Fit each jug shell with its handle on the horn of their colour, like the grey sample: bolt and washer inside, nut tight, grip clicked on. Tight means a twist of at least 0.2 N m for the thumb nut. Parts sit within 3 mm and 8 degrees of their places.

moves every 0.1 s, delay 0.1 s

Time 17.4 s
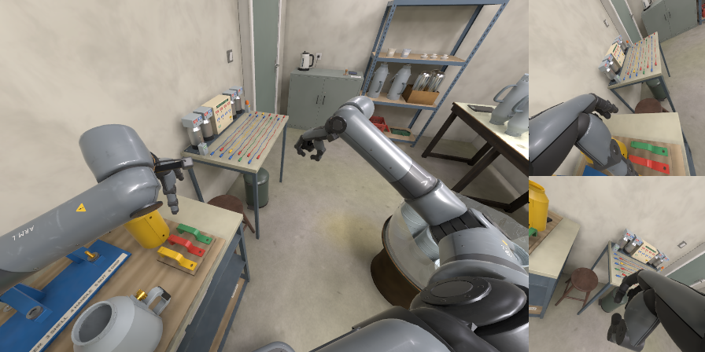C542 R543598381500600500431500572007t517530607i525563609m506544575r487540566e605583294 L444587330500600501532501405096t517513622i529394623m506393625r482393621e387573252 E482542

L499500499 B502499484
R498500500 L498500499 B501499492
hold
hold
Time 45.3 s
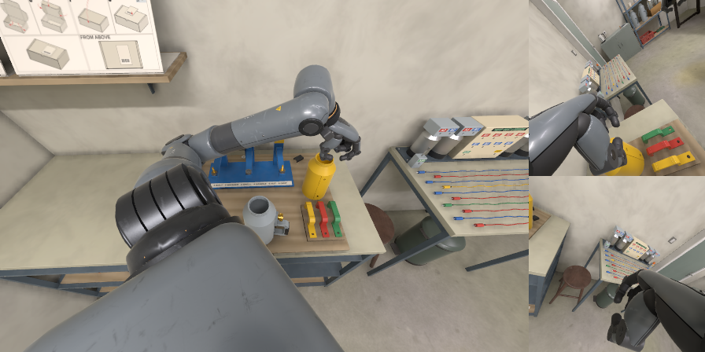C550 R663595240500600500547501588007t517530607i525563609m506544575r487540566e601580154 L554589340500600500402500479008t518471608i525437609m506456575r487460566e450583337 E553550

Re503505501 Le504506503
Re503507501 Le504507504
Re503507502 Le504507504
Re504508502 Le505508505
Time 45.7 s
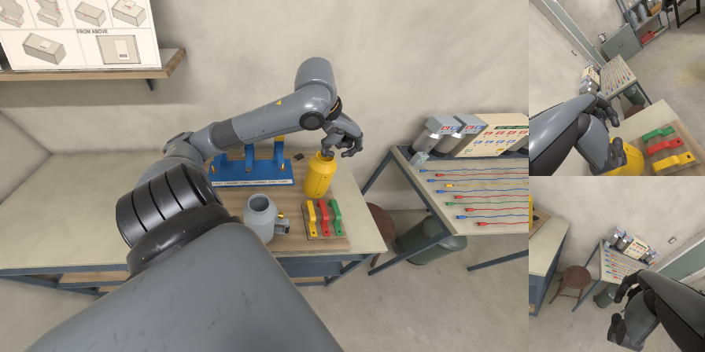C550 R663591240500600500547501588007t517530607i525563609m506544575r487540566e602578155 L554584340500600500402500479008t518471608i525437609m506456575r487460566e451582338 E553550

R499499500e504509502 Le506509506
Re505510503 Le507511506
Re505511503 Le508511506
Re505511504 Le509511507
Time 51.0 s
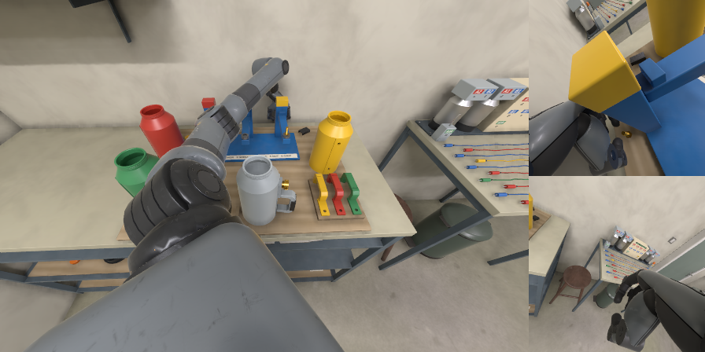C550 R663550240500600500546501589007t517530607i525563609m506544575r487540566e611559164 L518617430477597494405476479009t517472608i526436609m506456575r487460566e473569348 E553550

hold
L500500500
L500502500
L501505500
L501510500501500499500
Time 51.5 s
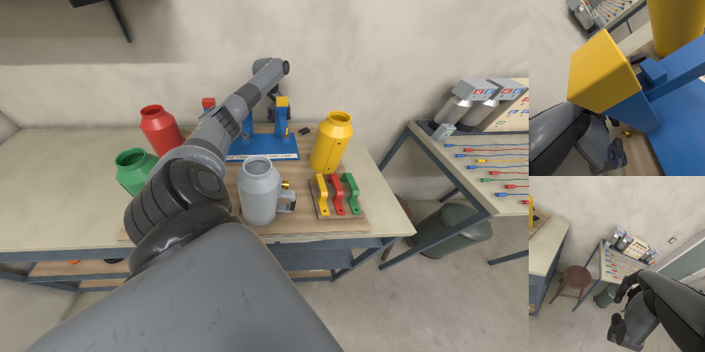C550 R663550240500600500546501589007t517530607i525563609m506544575r487540566e612559164 L518618430477597495405476478009t517472608i526436609m506456575r487460566e474569348 E553550

L501514500
L500515499
L500513500
L500510500
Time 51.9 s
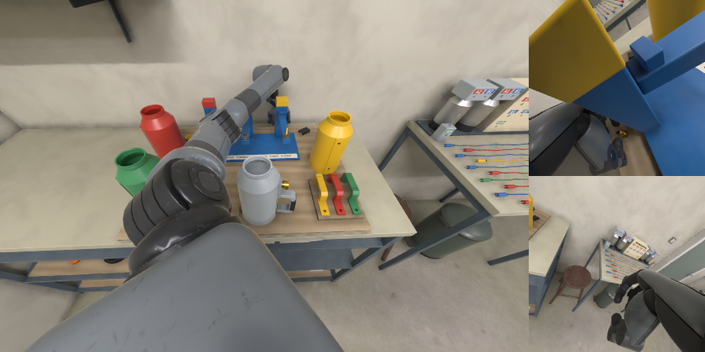C550 R663550240500600500546501589007t517530607i525563609m506544575r487540566e612559164 L518624430478597495405477478009t517472608i526436609m506456575r487460566e474572347 E553550

L501505500
L500502500
hold
hold
Lt500497500i500502500
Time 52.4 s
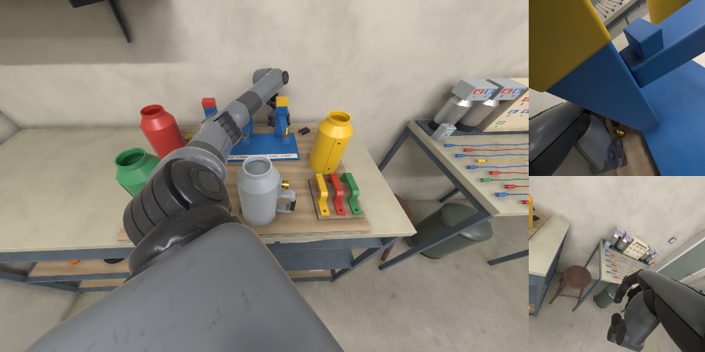C550 R663550240500600500546501589007t517530607i525563609m506544575r487540566e612559164 L518625430478597495405477478009t517471608i526436609m506456575r487460566e474572347 E553550

Lt500495500i500505500
hold
Li500505500
Lt500498500i500505500
Li500505500
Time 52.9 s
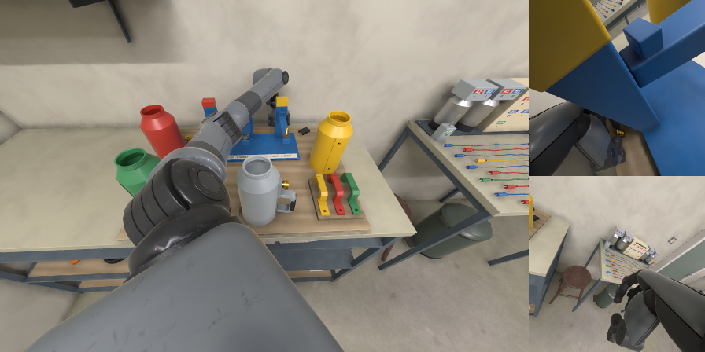C550 R663550240500600500546501589007t517530607i525563609m506544575r487540566e611559164 L518625430478597495405477478001t518467608i525442609m506456575r487460566e474572347 E553550

Lt500497500i500505500
Lt500501499i500501499
Lt500498498i500502498m500500499r500500499
Lt501497498i500502498m500500497r500500497
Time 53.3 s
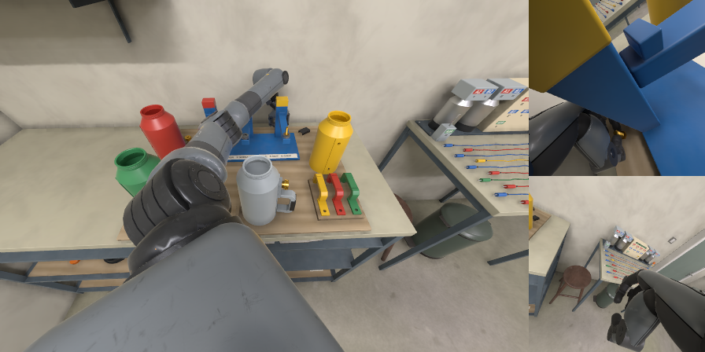C550 R663550240500600500546501589007t517530607i525563609m506544575r487540566e611559164 L518625430478597495405477478000t517466608i525445609m506456575r487460566e474572347 E553550

Lt501496499i500503499
Lm500500497r500500497
Lt500497499i500503499m500500497r500500497
Lm500500497
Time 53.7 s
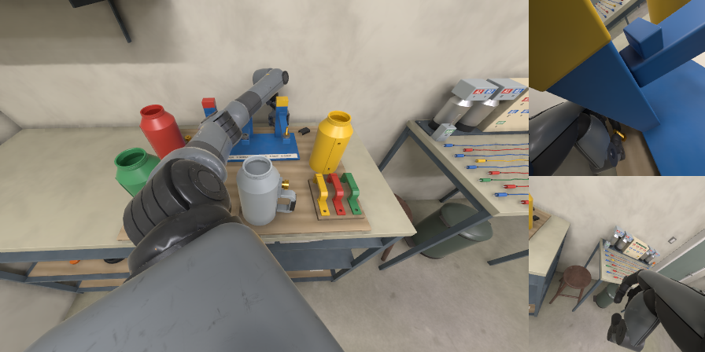C550 R663550240500600500546501589007t517530607i525563609m506544575r487540566e611559164 L518625430478597495405477478000t518465607i525446609m506456571r487460563e474572347 E553550

Li500504498m500500497r500500497
L500499500m500500497
L500496500
L500490500t501497499m500500497r500499499
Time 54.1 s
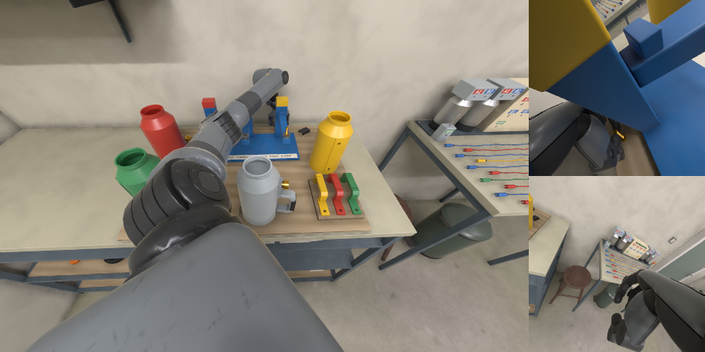C550 R663550240500600500546501589007t517530607i525563609m506544575r487540566e611559164 L518625430478597495405477478000t517464607i525446608m506456567r487460560e474572347 E553550

L499479499
L499469499500501500500
L499459498r500499499
L499451497500502499500
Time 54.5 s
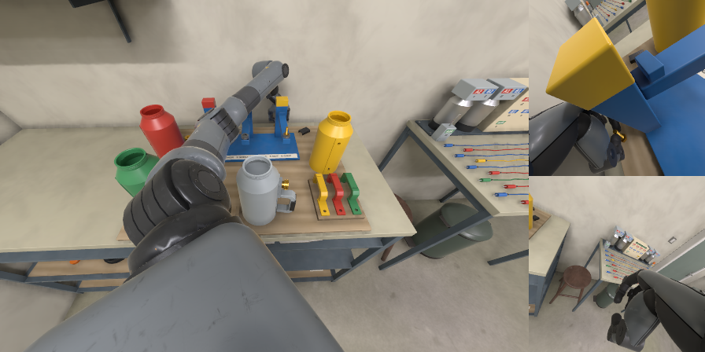C550 R663550240500600500546501589007t517530607i525563609m506544575r487540566e612559164 L518615430478597496405477479000t517464607i525446608m506456565r487459559e472568348 E553550

L498447496499503499500
L497446496499503500500
L497446494499505500500
L496449491498507499500
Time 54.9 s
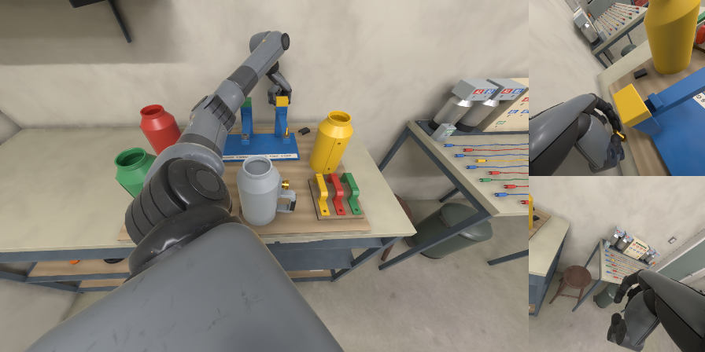C550 R663550240500600500546501589007t517530607i525563609m506544575r487540566e612559164 L517592428478598496404478483000t517464607i525446608m506456565r487458558e471560349 E553550

L494457487497510498500
L491468483497513498500
L489481480497516498500
L488492478496518498500e484499497
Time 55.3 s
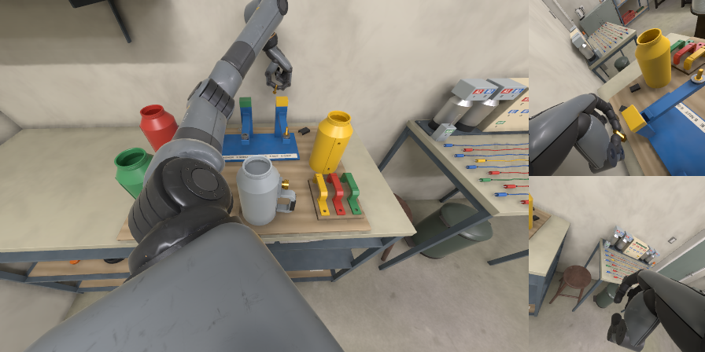C550 R663550240500600500546501589007t517530607i525563609m506544575r487540566e611559164 L514575422481598497402481500000t517464607i525446608m506456565r487458558e469555350 E553550

L488499477496519498500e478496497
L488503476496519498500e474492496
L488504476496519498500e474490494
L488504476496519497500e477488495
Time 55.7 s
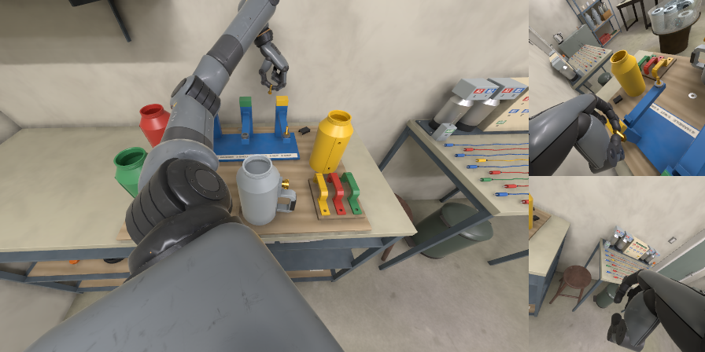C550 R663549240500600499546501589007t517530607i525563609m506544575r487540566e612558164 L509574412483598498405484528000t517464607i525446608m506456565r487458558e459551348 E553550

L488505476496518497500e479492495
L488505476496518498500e481491493
L489505476496519498500e483489493
L488504476497519497500e482489492
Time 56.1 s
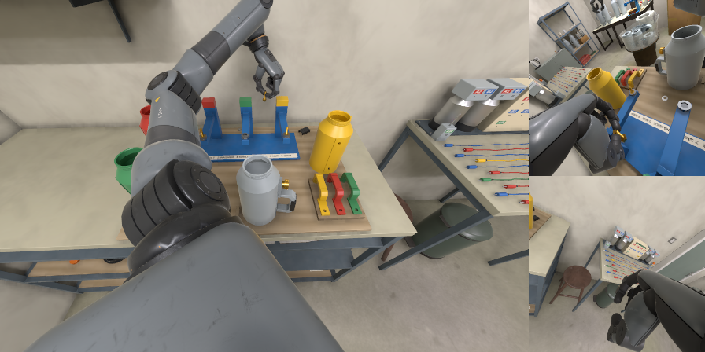C550 R663549240500600500546501589007t517530607i525563609m506544575r487540566e612558164 L504576402485599498416489554000t517464607i525446608m506456565r487458558e450547345 E553550

L488504476497519497500e485492494
L488504476497519498500
L488504476497519498500
L488504477497518498500
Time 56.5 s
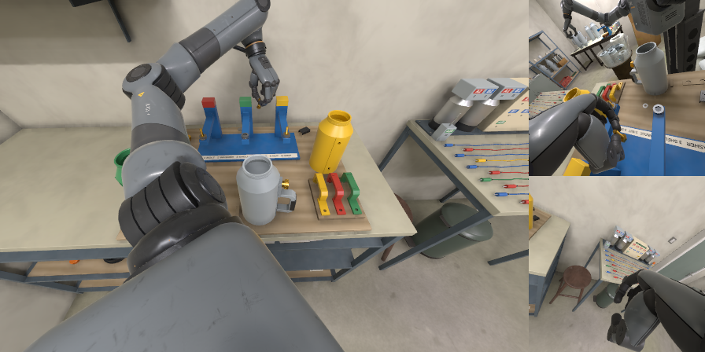C550 R663549240500600500546501589007t517530607i525563609m506544575r487540566e612558164 L499577392489599498435494576000t517464607i525446608m506456565r487458558e443543341 E553550

L488504477497518498500
L488503477498519498500
L488502478498518498500e491471487
L491503479498516498500e501453485
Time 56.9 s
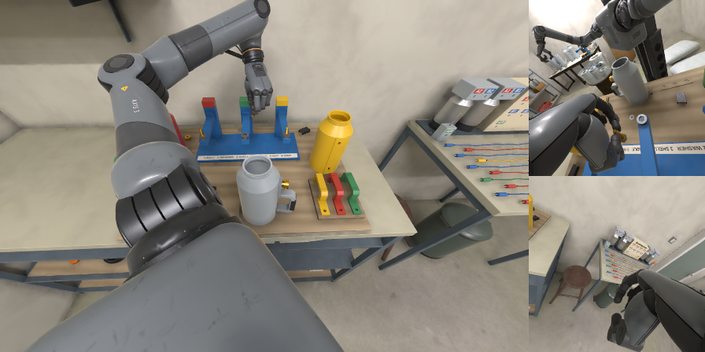C550 R663549240500600499546501589007t517530607i525563609m506544575r487540566e612558164 L494579382492600499458497591000t517464607i525446608m506456565r487458558e438534337 E553550

L492504480498515498500e510445483
L490505480499515498500e511453483
L489508482499514499500e507470486
L491511487499510499500
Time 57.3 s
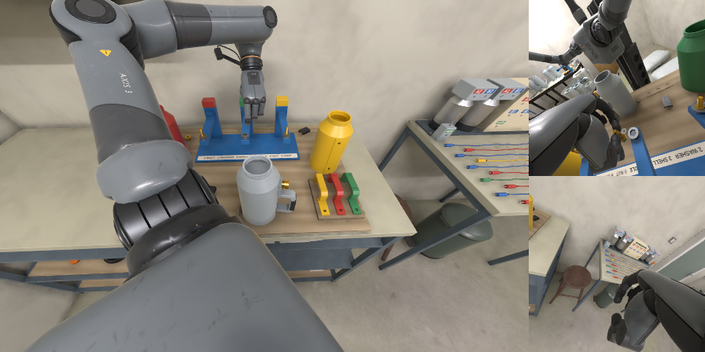C550 R663550240500600500546501589007t517530607i525563609m506544575r487540566e611559164 L490581374494600499480499598000t517464607i525446608m506456565r487458558e442515330 E553550

L495512493499506499500
L498510498
L500506500
hold
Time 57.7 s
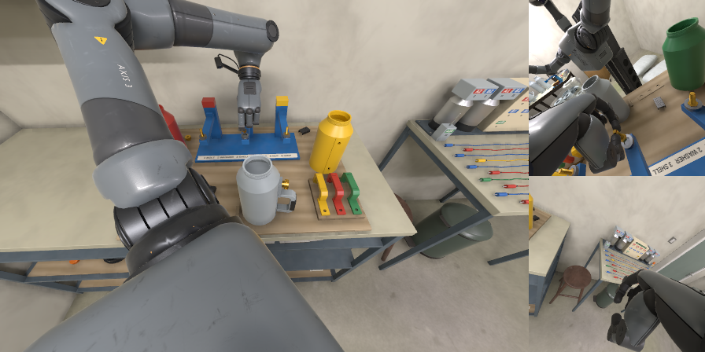C550 R663549240500600500546501589007t517530607i525563609m506544575r487540566e612558164 L488586371495600499488500599000t517464607i525446608m506456565r487458558e442515329 E553550

hold
hold
L500501500500498500500
L500503500499496500500
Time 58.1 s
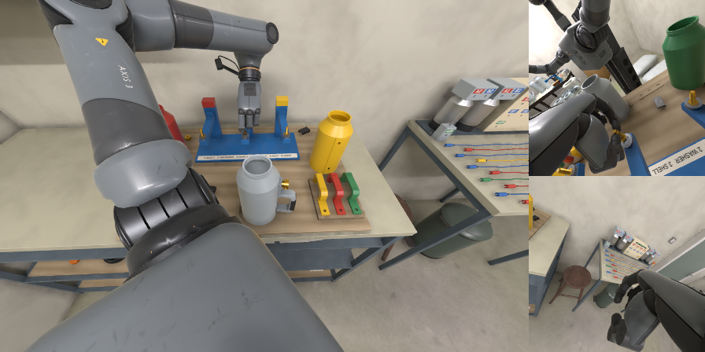C550 R663549240500600500546501589007t517530607i525563609m506544575r487540566e612558164 L488586371495600499487500599000t517464607i525446608m506456565r487458558e442515329 E553550

L499504500499495500500
L499505500499495500500
L500505500
L500505500
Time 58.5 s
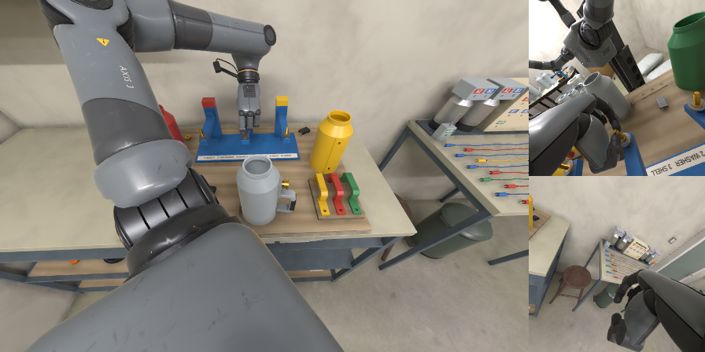C550 R663549240500600500546501589007t517530607i525563609m506544575r487540566e612558164 L488588371495600497481502598000t517464607i525446608m506456565r487458558e442515330 E553550

L500503500
L500501500
hold
hold
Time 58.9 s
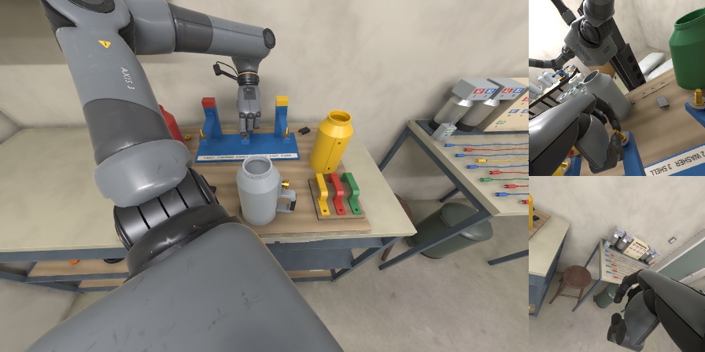C550 R663549240500600500546501589007t517530607i525563609m506544575r487540566e612558164 L488589371495600497481502598000t517464607i525446608m506456565r487458558e442516330 E553550

L500500500t501499500i500502499
Lt500500501i500501500
Lt500501500i500499500
Lt500502500i500498500
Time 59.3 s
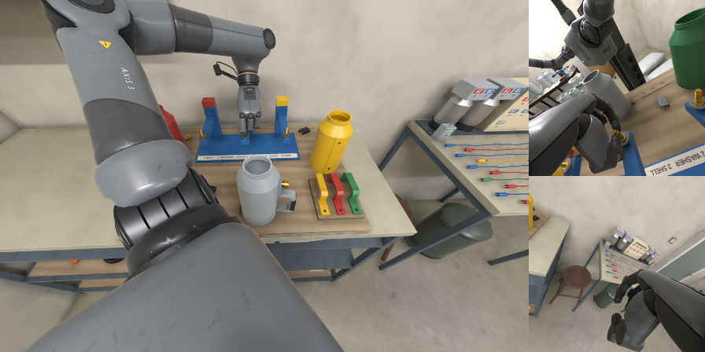C550 R663549240500600500546501589007t517530607i525563609m506544575r487540566e612558164 L488589371495600497481502598000t517465608i525446609m506456565r487458558e442516330 E553550

Lt500502499i500497499
Lt500503500i500497500
Lt500504500i500493500m500500504r500501503
Lm500500506r500501505
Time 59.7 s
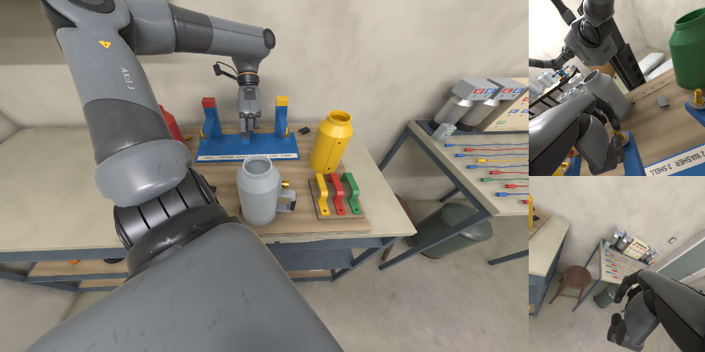C550 R663549240500600500546501589007t517530607i525563609m506544575r487540566e612558164 L488589371495600497481502598002t517468607i525442608m506456565r487458558e442516330 E553550

Lm500500506r500501506
Lm500500506r500501505
L500498500r500501504
L500496500t501500500m500500503r500500502
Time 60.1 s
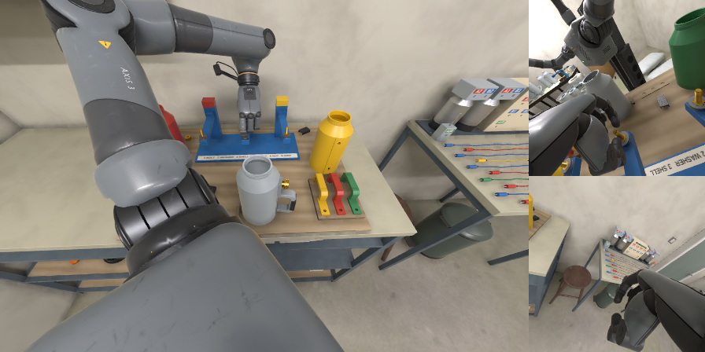C550 R663549240500600500546501589007t517530607i525563609m506544575r487540566e612558164 L488589371495600497481502598007t517470607i525437609m506456573r487460565e442516330 E553550

L500491500r500500501
L501487500
L501486500
L501490500
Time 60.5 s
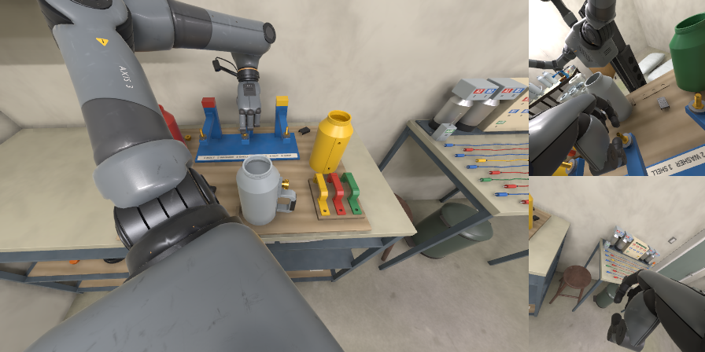C550 R663549240500600500546501589007t517530607i525563609m506544575r487540566e612558164 L489585371495600497481501598007t517470607i525437609m506456575r487460566e442514329 E553550

L500494500
hold
hold
L500500500
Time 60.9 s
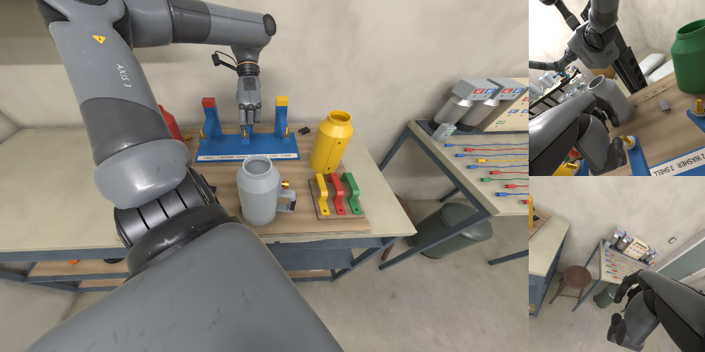C550 R663549240500600500546501589007t517530607i525563609m506544575r487540566e612558164 L489582371495600497481502598007t518470607i525437609m506456575r487460566e442514329 E553550

hold
R500501500 L500499500
R500505500e500505500 Le502499498
R500509500e500510500 Le503503497
R500513500e500514500 Le502508496
R500516500e500516500 Le501511496
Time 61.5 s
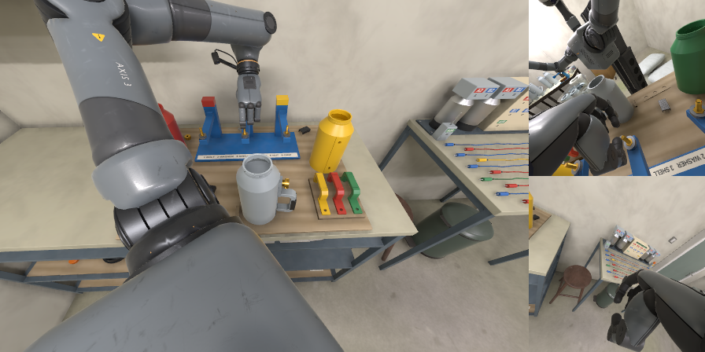C550 R663550240500600500546500589007t517530607i525563609m506544575r487540566e612560164 L489580371495600497481502598007t518470607i525437609m506456575r487460566e443513328 E553550

R500517500e500517500 Le501512496
R500517500e500517500 Le501513497
R500515500e500516500 Le500512497
R500513500e500514500 L500500500e500511498
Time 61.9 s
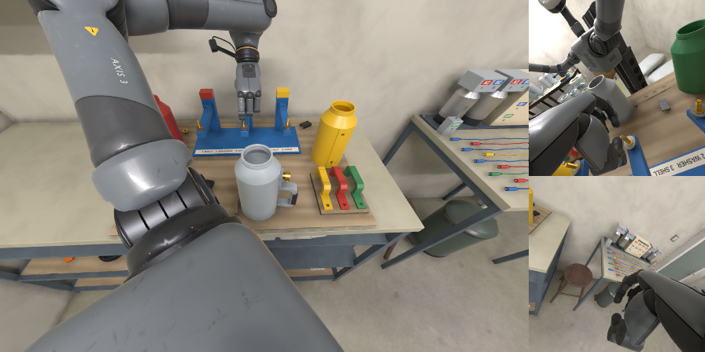C550 R663550240500600500546501589007t517530607i525563609m506544575r487540566e612559164 L489572371495600497481502598007t518470607i525437609m506456575r487460566e443510326 E553550

R500509500e500510500 L500501500e500508499
R500505500e500505500 Le500504499
L500500500
hold
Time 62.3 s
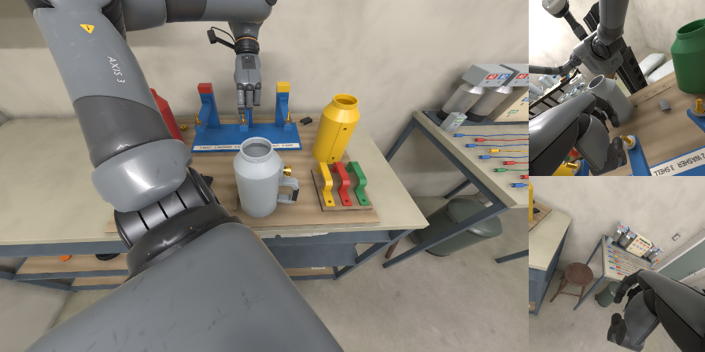C550 R663550240500600500546501589007t517530607i525563609m506544575r487540566e612559164 L489569371495600497481502598007t518470607i525437609m506456575r487460566e443509326 E553550

hold
L501499499501498500500t500501500i500498500
L503497497501495500500t500507500i501493500
R500500499 L505496494502491499500t500508501i501492501e498491490
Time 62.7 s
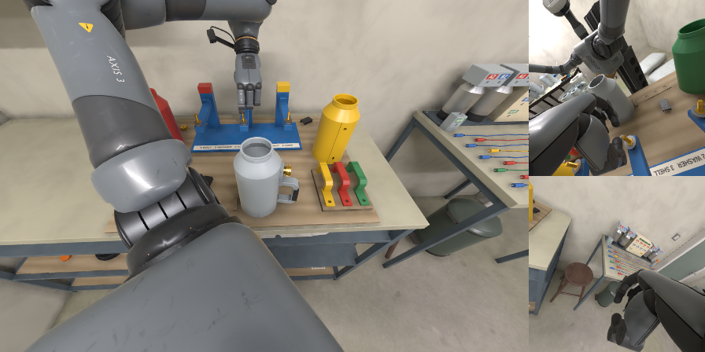C550 R663550240500600500546501589007t517530607i525563609m506544575r487540566e612559164 L489568371495600498477501597010t517472607i526435609m506456575r487460566e444508325 E553550

L507496491503488498500i501494500e495489486
L509497489504485498500t500503500e491490484
L511499488504483498500i500499500e487494484
L511502488504482497500e483498484
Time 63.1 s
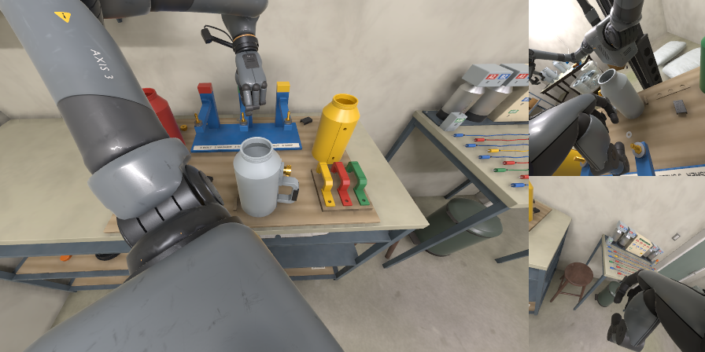C550 R663550240500600500546501589007t517530607i525563609m506544575r487540566e612559164 L493567367497600503457497590019t517478608i526429609m506456575r487460566e440504319 E553550

L511504488504482497500e482500484
L511506489504483497500e484500484
L511510489504483497500e486500483
R500500500 L510516488504482497500e486501483
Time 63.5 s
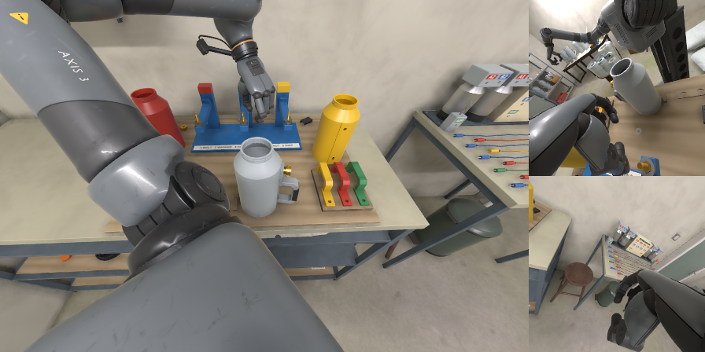C550 R663550240500600500546501589007t517530607i525563609m506544575r487540566e612559164 L498570362500600508435494576019t517478607i526429609m506456575r487460566e433504311 E553550

L510523488503482496500e486503485
L510532489503483496500e486506488
L510540489504483496500e486509491
L511545488504483495500e486511494
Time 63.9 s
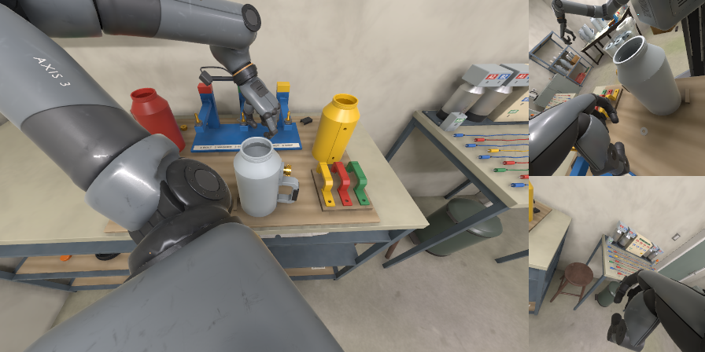C550 R663550240500600500546501589007t517530607i525563609m506544575r487540566e612559164 L503583357503599513417495555019t517478607i526429609m506456575r487460566e427506306 E553550

L511547488503483495500e489511498
L510544489503485495500e494508501
L509539491503487496500e500503504
L506529494502490497500e504499505
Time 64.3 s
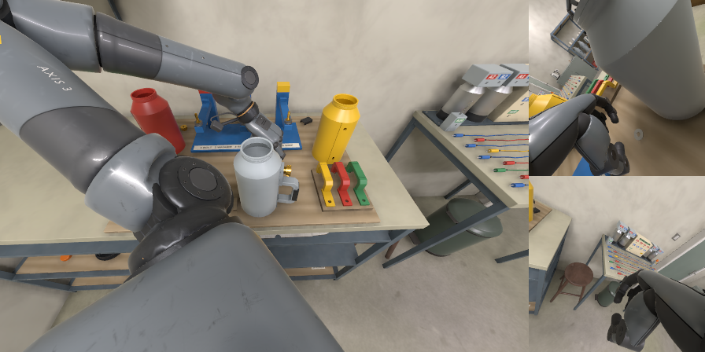C550 R663550240500600500546501589007t517530607i525563609m506544575r487540566e612559164 L508602353506598518406499535019t517478607i526429609m506456575r487460566e425510307 E553550

L503519496501494498500
L501508498
L500502499
hold
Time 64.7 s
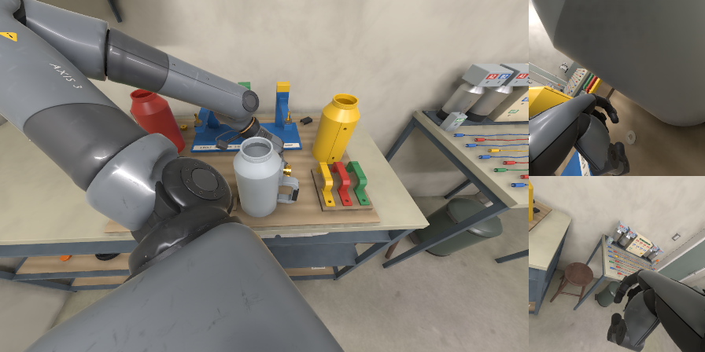C550 R663550240500600500546501589007t517530607i525563609m506544575r487540566e612559164 L509607352507598519405501530019t517478607i526429609m506456575r487460566e426509308 E553550

hold
L501494501500499500500
L502486503500497500500
L504473505499494499500
L506462506498491499500
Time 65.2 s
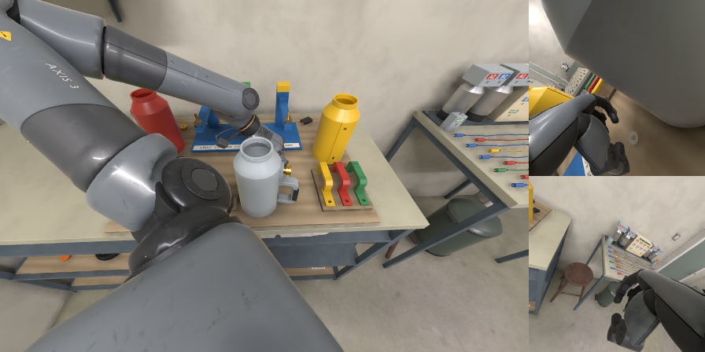C550 R663550240500600499546501589007t517530607i525563609m506544575r487540566e612559164 L509603353506598519404501527019t517478607i526429609m506456575r487460566e425508305 E553550

L506454509497488499500e492499482
L506452513497486498500e488506485
L504455517497484498500e489510490
L500461520497483498500e491509494
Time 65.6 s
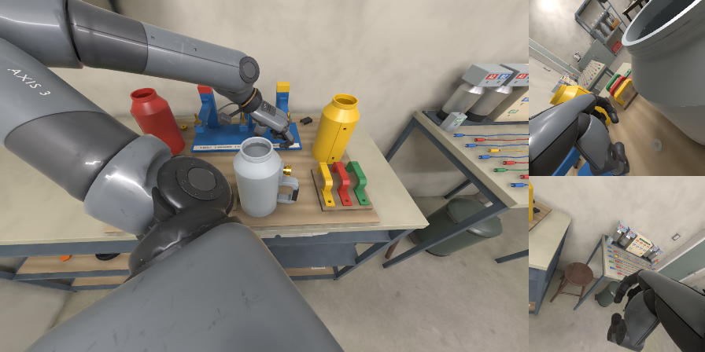C550 R663550240500600500546501589007t517530607i525563609m506544575r487540566e611559164 L512583357506599516400504508019t517478607i526429609m506456575r487460566e421510299 E553550

L494470523496482498500e494506497
L488478527496482498500e498501497
L480484530497482499500e499502498
L474486534497482499500e497504499
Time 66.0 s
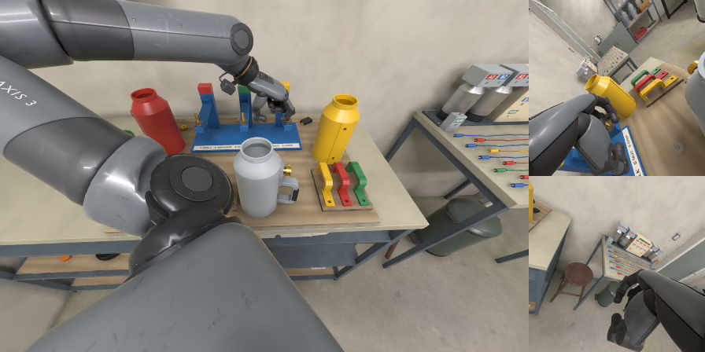C550 R663550240500600500546501589007t517530607i525563609m506544575r487540566e612559164 L508571367505599511402507482019t517478607i526429609m506456575r487460566e420511297 E553550

L468488536497483499500e497505500
L464491537498484500500e499502501
L461494536498485500500
L460495536498487500500
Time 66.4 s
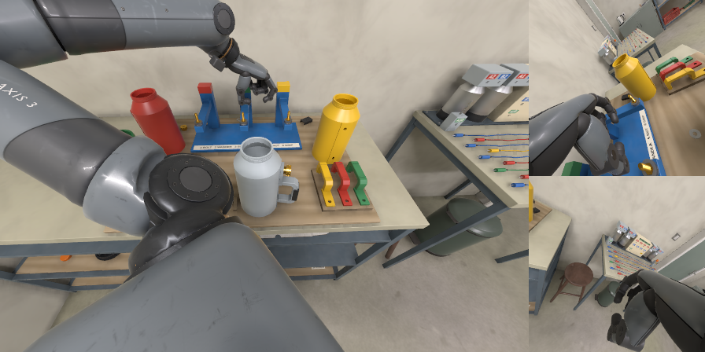C550 R663550240500600500546501589007t517530607i525563609m506544575r487540566e612559164 L494566383503600508410507458019t517478607i526429609m506456575r487460566e419513298 E553550

L459496535498488500500
L458496535499489500500
L458497534499489501500
L458497534499489501500
